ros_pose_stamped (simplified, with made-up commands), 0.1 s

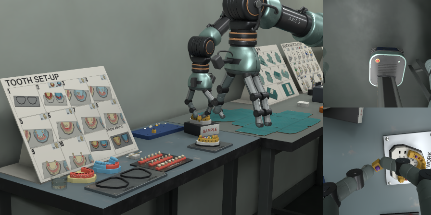R 226 -432 917, 0 0 -100, -31 95 0, 52, tips 0 -13 144, 12 12 144, -12 102 129. L 572 144 1061, 0 0 -100, 0 -100 0, 126, tips 0 75 145, 12 -74 147, -12 -74 147. Base. Camera 1363 995 1293, -56 -81 -19, -83 56 2
right_pose: {position: {x: 0.2260, y: -0.4318, z: 0.9175}, orientation: {x: -0.159, y: 0.987, z: -0.001, w: 0.001}}
right_gripper: {position: 0.0524}
right_thumb: {thumb_x: 0.0000, thumb_y: -0.0126, thumb_z: 0.1441}
right_index: {index_x: 0.0115, index_y: 0.0117, index_z: 0.1439}
right_middle: {middle_x: -0.0115, middle_y: 0.1020, middle_z: 0.1292}
left_pose: {position: {x: 0.5724, y: 0.1442, z: 1.0606}, orientation: {x: -1.000, y: 0.000, z: 0.001, w: 0.001}}
left_gripper: {position: 0.1261}
left_thumb: {thumb_x: 0.0000, thumb_y: 0.0751, thumb_z: 0.1454}
left_index: {index_x: 0.0115, index_y: -0.0741, index_z: 0.1465}
left_middle: {middle_x: -0.0115, middle_y: -0.0741, middle_z: 0.1465}
base: {forward: 0.0000, left: 0.0000, turn_left: 0.000}

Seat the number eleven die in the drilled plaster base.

right_pose: {position: {x: 0.2210, y: -0.4064, z: 0.9142}, orientation: {x: -0.359, y: 0.933, z: 0.000, w: 0.001}}
right_gripper: {position: 0.0493}
right_thumb: {thumb_x: 0.0000, thumb_y: -0.0105, thumb_z: 0.1434}
right_index: {index_x: 0.0115, index_y: 0.0094, index_z: 0.1430}
right_middle: {middle_x: -0.0115, middle_y: 0.1020, middle_z: 0.1293}
left_pose: {position: {x: 0.5723, y: 0.1443, z: 1.0606}, orientation: {x: -1.000, y: 0.000, z: 0.001, w: 0.000}}
base: {forward: 0.0001, left: 0.0000, turn_left: 0.000}
